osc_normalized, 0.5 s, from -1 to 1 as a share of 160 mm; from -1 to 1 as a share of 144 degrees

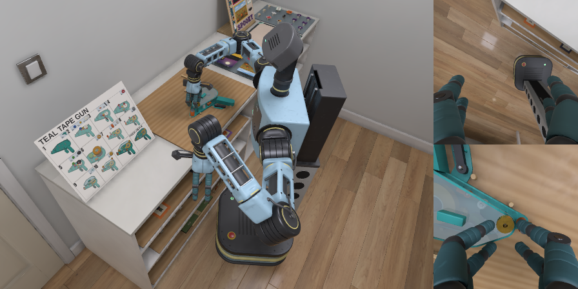R 387 -272 70, 0 0 -100, 19 98 0, 30, tips 18 -23 131, 19 23 132, -19 22 131, -19 -22 131. L 302 330 274, 0 0 -100, 0 -100 0, 112, tips 19 66 131, 19 -66 131, -19 -66 131, -19 66 131. Base. Camera 278 882 1064, -1 -66 -75, -100 -5 6

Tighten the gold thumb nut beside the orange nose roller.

[-0.052, 0.099, 0.006, -0.001, 0.002, 0.412, 0.47, 0.000, 0.000, 0.000, 0.000, 0.000, 0.000, 0.000, 0.006, 0.000, 0.000, 0.000, 0.000, 0.000, 0.000, 0.000, 0.000, 0.000, 0.000, -1.00, 0.000, 0.000, 0.000, 0.000, 0.000, 0.000, 0.000, 0.000, 0.000, 0.000, 0.000, 0.000, 0.000, 0.000, 0.000]
